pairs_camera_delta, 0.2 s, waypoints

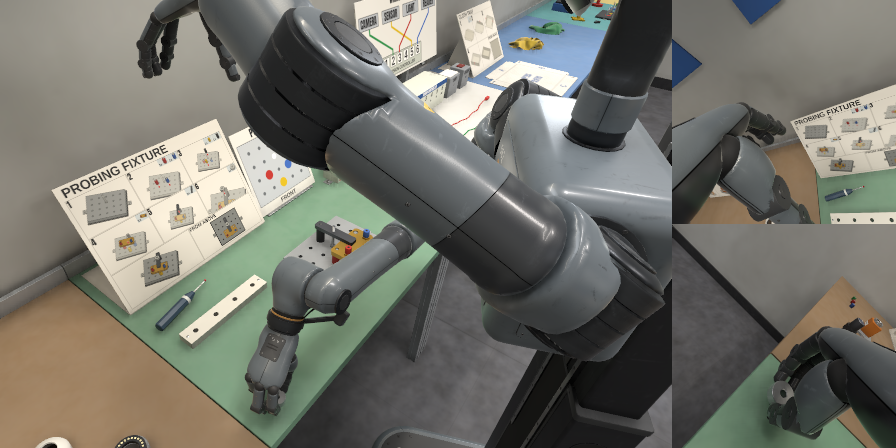R -105 310 802, -5 78 62, -43 54 -72, 22, tips 16 27 123, 25 65 124, 6 65 123, -13 40 61. L -214 -238 680, -4 78 63, 97 17 -15, 96, tips 17 13 122, 29 -106 123, 6 -107 125, -18 -107 121. Base. Camera 783, 4 -78 -63

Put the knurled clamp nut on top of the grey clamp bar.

R: position x=+11 y=-40 z=+25 rotation rx=+0.0 ry=+0.1 rz=-0.1 grip=-15 thumb thumb_x=+3 thumb_y=+19 thumb_z=-5 index index_x=-1 index_y=-12 index_z=-3 middle middle_x=+0 middle_y=-9 middle_z=-3 ring ring_x=+0 ring_y=+0 ring_z=-3 | L: position x=+0 y=+0 z=+0 | base forward=+0 left=+0 turn_left=+0.0
